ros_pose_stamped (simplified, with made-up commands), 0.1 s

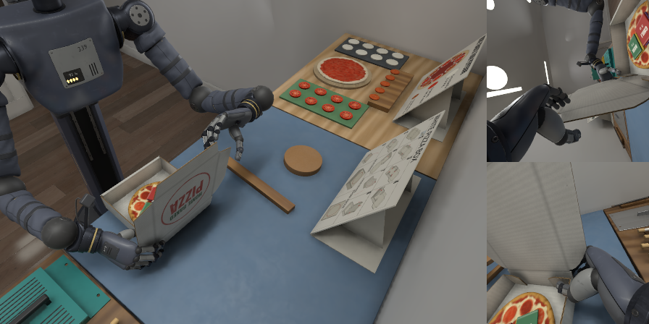R 594 -109 50, 0 81 -58, 100 1 2, 24, tips 21 27 124, 20 66 125, 4 67 125, -13 61 121, -28 63 109. L 610 121 228, 70 -66 -29, 55 75 -37, 59, tips 15 -10 125, 21 -84 126, 4 -84 125, -12 -85 122, -28 -87 109. Base. Camera 1062 -278 821, -48 50 -72, 70 71 3
right_pose: {position: {x: 0.5940, y: -0.1085, z: 0.0502}, orientation: {x: -0.622, y: -0.636, z: -0.328, w: 0.319}}
right_gripper: {position: 0.0243}
right_thumb: {thumb_x: 0.0210, thumb_y: 0.0273, thumb_z: 0.1237}
right_index: {index_x: 0.0205, index_y: 0.0664, index_z: 0.1253}
right_middle: {middle_x: 0.0039, middle_y: 0.0667, middle_z: 0.1251}
right_ring: {ring_x: -0.0127, ring_y: 0.0612, ring_z: 0.1214}
right_little: {little_x: -0.0277, little_y: 0.0629, little_z: 0.1090}
left_pose: {position: {x: 0.6104, y: 0.1211, z: 0.2283}, orientation: {x: 0.145, y: 0.789, z: -0.326, w: 0.500}}
left_gripper: {position: 0.0590}
left_thumb: {thumb_x: 0.0151, thumb_y: -0.0100, thumb_z: 0.1246}
left_index: {index_x: 0.0210, index_y: -0.0838, index_z: 0.1257}
left_middle: {middle_x: 0.0041, middle_y: -0.0843, middle_z: 0.1253}
left_ring: {ring_x: -0.0124, ring_y: -0.0846, ring_z: 0.1218}
left_little: {little_x: -0.0280, little_y: -0.0866, little_z: 0.1090}
base: {forward: 0.0000, left: 0.0000, turn_left: 0.000}

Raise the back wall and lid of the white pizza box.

right_pose: {position: {x: 0.5936, y: -0.1098, z: 0.0460}, orientation: {x: -0.627, y: -0.632, z: -0.325, w: 0.320}}
right_gripper: {position: 0.0269}
right_thumb: {thumb_x: 0.0150, thumb_y: 0.0243, thumb_z: 0.1247}
right_index: {index_x: 0.0205, index_y: 0.0663, index_z: 0.1252}
right_middle: {middle_x: 0.0039, middle_y: 0.0666, middle_z: 0.1252}
right_little: {little_x: -0.0277, little_y: 0.0628, little_z: 0.1090}
left_pose: {position: {x: 0.6121, y: 0.1003, z: 0.2282}, orientation: {x: 0.145, y: 0.789, z: -0.326, w: 0.501}}
left_gripper: {position: 0.0597}
left_thumb: {thumb_x: 0.0153, thumb_y: -0.0101, thumb_z: 0.1246}
left_index: {index_x: 0.0210, index_y: -0.0848, index_z: 0.1257}
left_middle: {middle_x: 0.0038, middle_y: -0.0847, middle_z: 0.1253}
left_ring: {ring_x: -0.0124, ring_y: -0.0826, ring_z: 0.1218}
left_little: {little_x: -0.0280, little_y: -0.0846, little_z: 0.1090}
